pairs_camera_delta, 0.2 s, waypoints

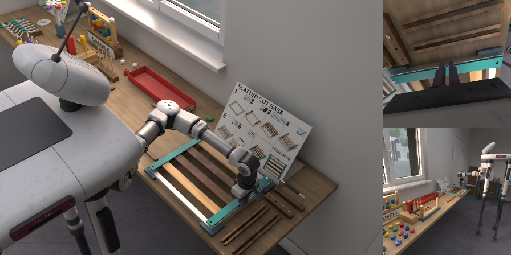R 204 295 1486, 2 73 68, -75 46 -48, 10. Base. Camera 1310, 0 -73 -68

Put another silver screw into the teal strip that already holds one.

position x=-59 y=+11 z=-17 rotation rx=-0.2 ry=-0.3 rz=+0.3 grip=-10
